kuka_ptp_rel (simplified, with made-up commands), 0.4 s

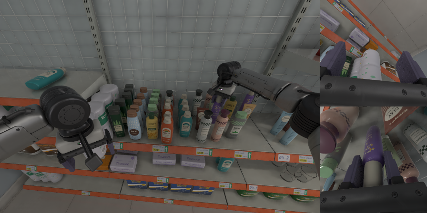R joints 115 58 -120 58 -75 90 -111, 569 -591 204, 0 -1 -100, 96 29 0, 38. L joints 105 18 -87 89 104 -98 73, 518 19 259, 0 0 -100, 0 100 0, 94. Torso joints 379. Base. Camera 236 -43 593, 69 -40 -60, -50 -87 0

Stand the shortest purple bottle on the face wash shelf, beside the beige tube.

R: PTP_REL {A1 9.25, A2 -1.52, A3 0.33, A4 -0.17, A5 -2.27, A6 6.60, A7 -9.94}
R: GRIP(32.6)
